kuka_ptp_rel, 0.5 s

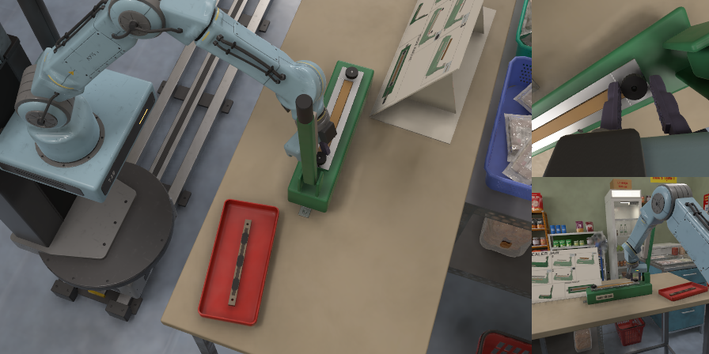R joints -18 36 -9 91 -19 42 25, 664 86 92, 33 -12 -94, -34 -94 0, 32. Torso joints 457. Base. Camera 823 -599 1329, -18 42 -89, 94 34 -3

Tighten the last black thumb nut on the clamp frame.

PTP_REL {A1 -10.25, A2 6.96, A3 -15.59, A4 -10.22, A5 0.24, A6 18.28, A7 28.20}
GRIP(22.6)
